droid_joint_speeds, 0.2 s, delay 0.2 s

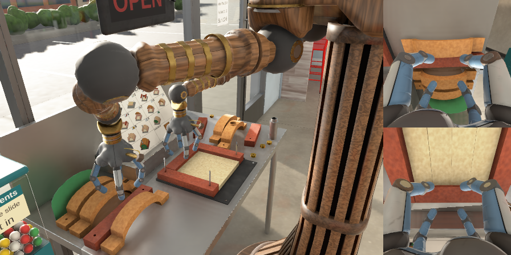R joints 31 60 -101 103 60 -88 31, 560 -13 74, -4 0 -100, 71 70 -3, 93, tips 0 -56 179, 56 0 178, 0 56 179, -56 0 179. L joints 70 96 -120 116 81 -60 2, 543 421 158, 0 0 -100, -71 71 0, 91, tips 0 55 179, 55 0 179, 0 -55 179, -55 1 179. Torso joints 452. Base. Camera -125 1025 787, 47 -77 -43, -86 -50 -4

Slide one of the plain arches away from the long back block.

[0.37, 0.19, 0.04, 0.19, 0.16, -0.06, -0.36, 0.53, 0.000, 0.000, 0.000, 0.000, 0.000, 0.000, 0.000, 0.000, 0.000, 0.000, 0.000, 0.000, 0.03, -0.13, -0.17, 0.08, -0.29, 0.06, 0.20, 0.53, 0.000, 0.000, 0.000, 0.000, 0.000, 0.000, 0.000, 0.000, 0.000, 0.000, 0.000, 0.000, -0.005, 0.000, 0.000, 0.00]
